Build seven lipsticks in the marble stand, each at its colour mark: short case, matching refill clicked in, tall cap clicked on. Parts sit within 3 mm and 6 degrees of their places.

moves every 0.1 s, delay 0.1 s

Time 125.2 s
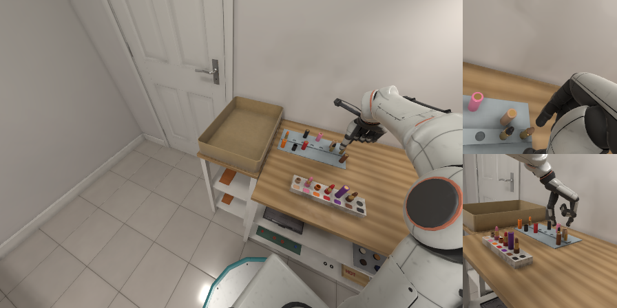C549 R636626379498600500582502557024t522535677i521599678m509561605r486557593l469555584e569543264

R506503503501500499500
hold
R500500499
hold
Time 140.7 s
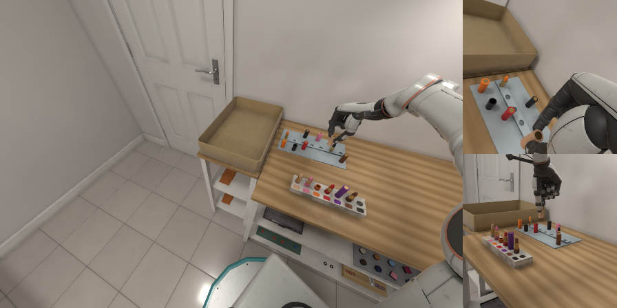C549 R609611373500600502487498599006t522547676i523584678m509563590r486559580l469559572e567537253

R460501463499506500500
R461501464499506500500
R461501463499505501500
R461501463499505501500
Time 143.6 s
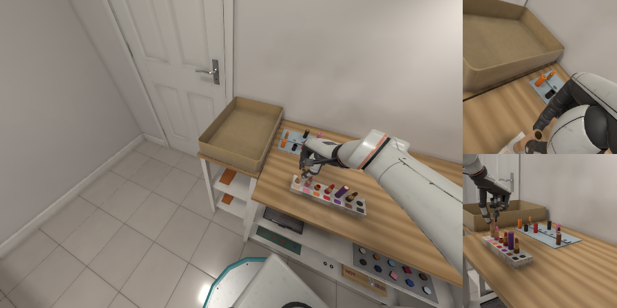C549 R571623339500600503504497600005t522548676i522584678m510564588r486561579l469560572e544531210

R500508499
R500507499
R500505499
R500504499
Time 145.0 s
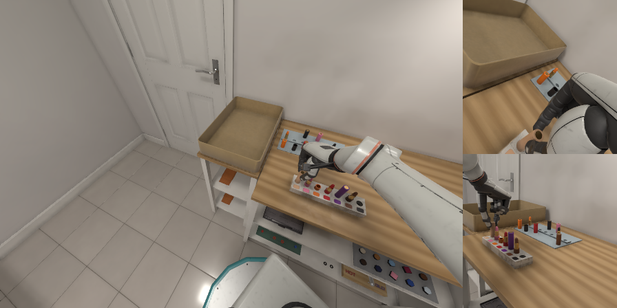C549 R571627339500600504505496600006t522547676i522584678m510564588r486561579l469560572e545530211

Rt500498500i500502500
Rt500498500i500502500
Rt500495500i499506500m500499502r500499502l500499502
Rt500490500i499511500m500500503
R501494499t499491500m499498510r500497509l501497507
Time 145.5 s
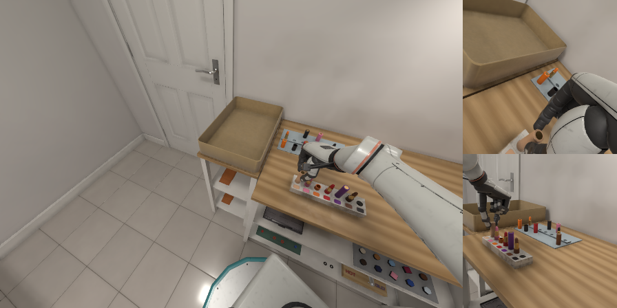C549 R571627339500600504505496600011t522544677i522588678m510564589r486561580l469559572e545530211

R501487500m499499506r500498506l502496506
R504480505m499499510l501498508
R509479512500501500500m500500508r500500503l501499505
R518486524499503500500m500500508l500501504
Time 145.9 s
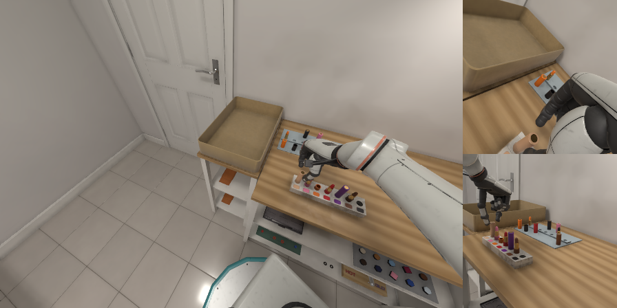C549 R572622340500600504504496600024t521535677i522598678m509562597r486558587l470555580e545530210

R526495535499505500500m500500503r500500503l501500503
R530503542500506500500m500500502r500500503
R531506544500506500500r500500503
R531507543500506500500r500500503
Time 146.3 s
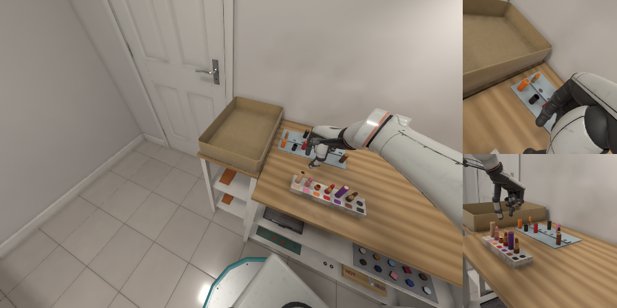C549 R580619351500600502510498600024t521534677i522599678m509562604r486558590l470556584e550529225

R531506543501506499500r500499502
R532506544501506499500
R531506543501506499500
R531507543502506499500
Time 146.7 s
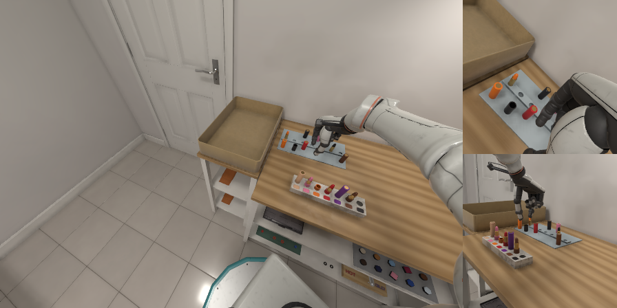C549 R595622373499600500519500598024t521534677i522599678m509561605r486557594l470555585e558533246

R531507543502506499500
R531506543501506499500
R531506543501506499500
R529505539502505499500
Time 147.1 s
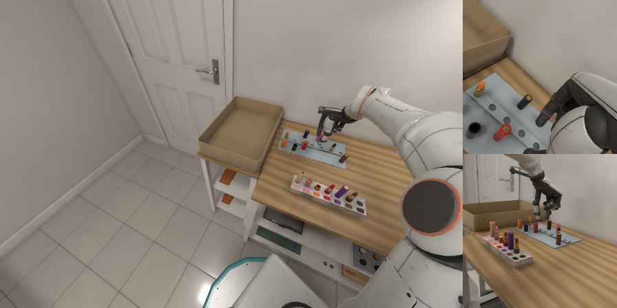C549 R609625391499600499528501596024t521534677i522599678m509561605r486557594l470555585e566542265

R525505534502504499500
R517503525
R510504515
R505501506
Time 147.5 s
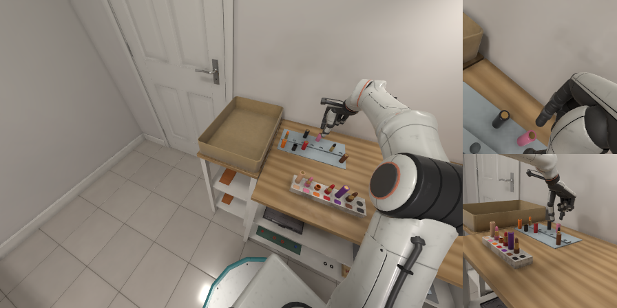C549 R619628406499600499533501594024t521534677i522599678m509561605r486557594l470555585e573554279

hold
R500499499501501499500
hold
hold
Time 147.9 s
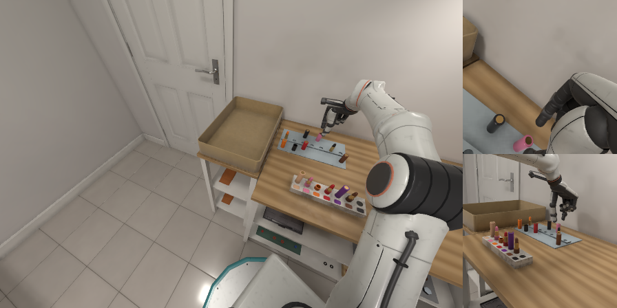C549 R621629408500600500533500594024t521534677i522599678m509561605r486557594l470555585e574556280

R500504499t500502500i500497500
R499509499t500505500i500494500
R499514499i500494500
R499516499t500504500i500493500
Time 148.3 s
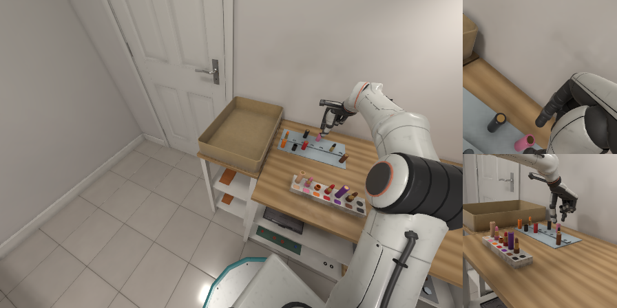C549 R621631408500600500534500594021t521536677i522596679m509561605r486557594l470555585e574556280

R500513499t500504500i500493500
R500508499t500504500i500493500
Rt500504500i501493500
R500500498t500504500i501493500
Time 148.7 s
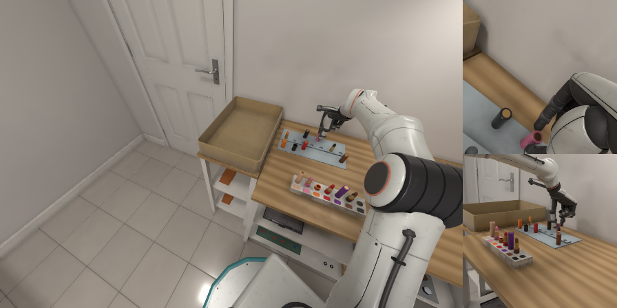C549 R620637408500600500534500594012t522542677i522588679m509562605r486557594l470555585e574557281

Rt500504500i501493500
Rt500502500i500496499
Rt500508498i501491497m500500497r500501498l500500498
Rt501514496i502487495m500499495r500500496l501500496
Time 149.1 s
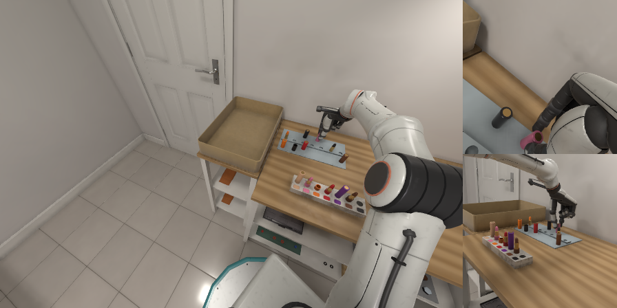C549 R620637408500600500534500594008t522543677i523583679m509562605r486557594l470555585e574556281

Rt501516495i502485494r500500496
Rt502517495i503484494m500500495r500500496l501501496
Rm500500495r500500496l501501496
Rr500500496
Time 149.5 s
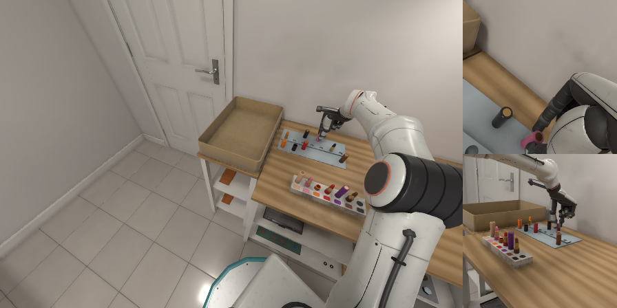C549 R620637408500600500534500594006t521545676i523582678m509561600r486557589l470556581e574556281

Ri502484495m500500496r500501496l500501497
R500498498t501514497i501486496m500500496r500501496l500501497
Rt501509498i500491498m500500496r499501496l500501497
Rt501508499i501492498m500500496r499501496l500501497
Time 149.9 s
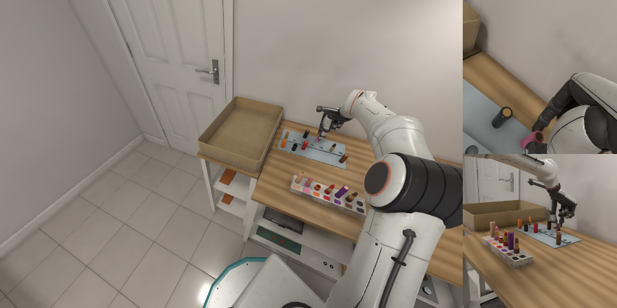C549 R620637408500600500534500594006t521545676i523582679m509562595r486558584l470557576e574556281

Rt501508498m500501497
Rm500502498r500502499l500501499
R499496499r500502499
R499490498
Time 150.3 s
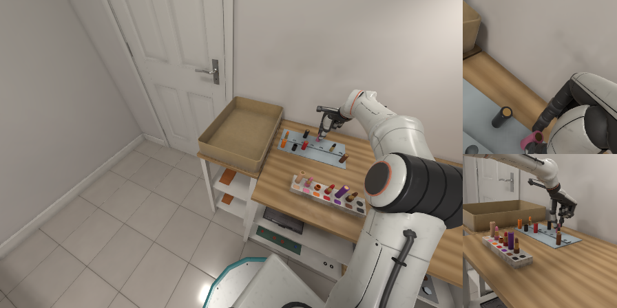C549 R620637408500600500534500594007t521544677i523582679m509563591r486559581l469558573e574556281

R497487494
R494489486
R487490475
R481488464
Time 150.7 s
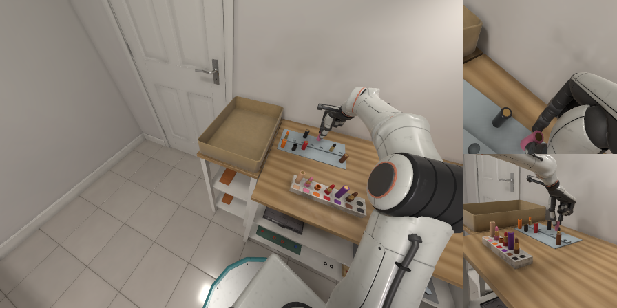C549 R619633405500600500534500594007t521544677i523582679m509564591r486560580l469559573e573553278

R477486457t502509498i501491497
R475486453t502511497i501489496m500500499r499501499
R475486453500500500500t502512497i502488496l500500499
R475487453t502514496i502487496
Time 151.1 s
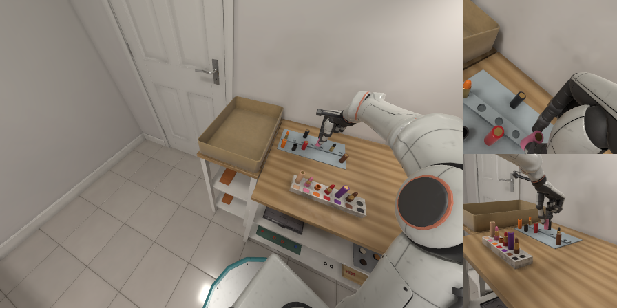C549 R611629391501600502534498594007t522544677i523582679m509564591r486560580l469559573e565540261

R475487453t501516496i502485495r500501499
R475486453t502517495i502484494
R475486453
R475486454499499500500
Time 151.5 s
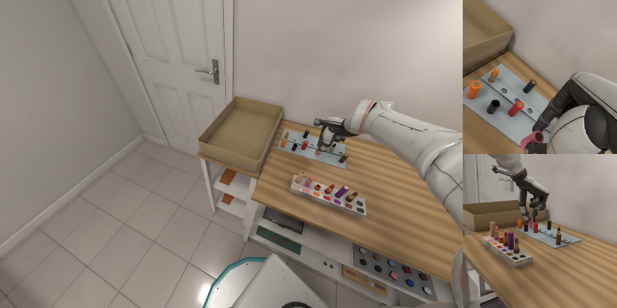C549 R599623369501600503534497594007t522545677i522582679m509564590r486561579l468559572e556532241

R475486453
R475486453
R476487456
R479490461498500501500
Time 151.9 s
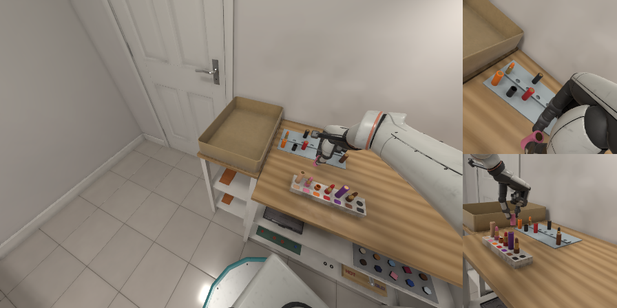C549 R588617349502600504534495594006t522545677i522582678m509564590r486561579l468559572e547530219

R485494470
R491500480
R495503490
hold
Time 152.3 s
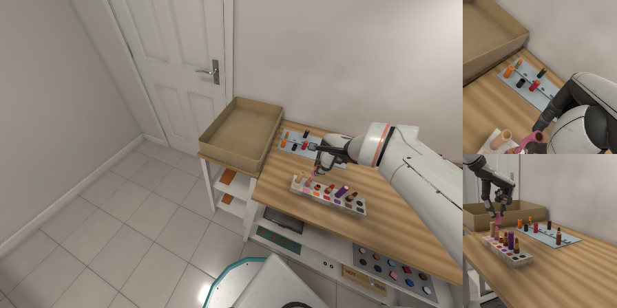C549 R581615336502600504534496594006t522545677i522582678m509564590r486561579l468559572e543532204

Rt501511497i502488497m500501499l501501500
Rt500507498i501492498
hold
Rt501508498m500499501r500500501l501499501
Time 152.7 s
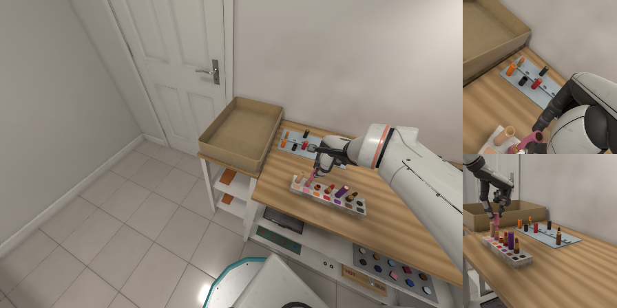C549 R580616335501600502534497594007t522545677i522582679m509564589r486561579l469560572e543532204

hold
R501500500
hold
hold
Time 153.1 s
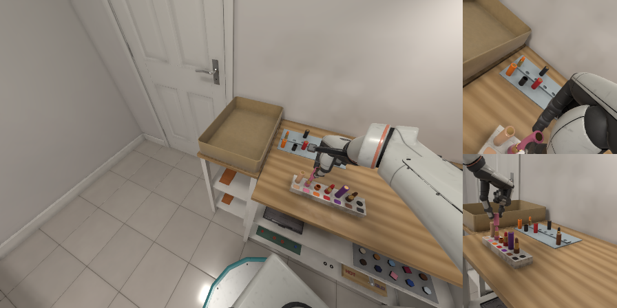C549 R580616335501600502534498594007t522544677i522582679m509563590r486561580l469559573e543532205

hold
R500500499501500500500t501511498i502489497
R499501499502500500500t501511497r500500499
R499504499i502489496m500501499l500501499
R500507499501500500500
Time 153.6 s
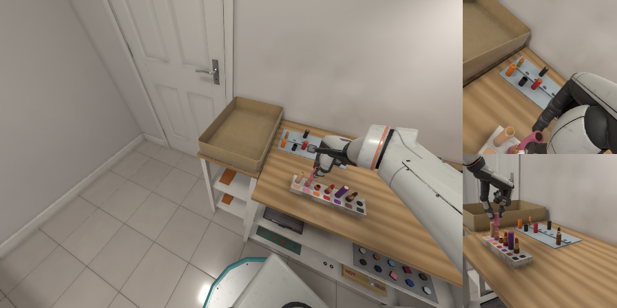C549 R580616335501600504534496594007t522545677i523582679m509563590r486561580l469559573e543532204

R501509499
R500511499
R500512499
R500512499
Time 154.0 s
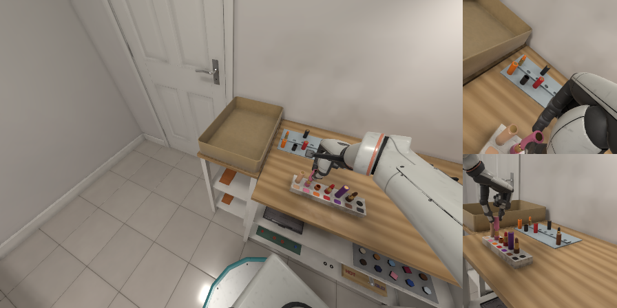C549 R580620335501600504534496594007t522545677i523582678m509564589r486561580l469560572e543532204

R501511499
R500510499
R500508500
R500507499
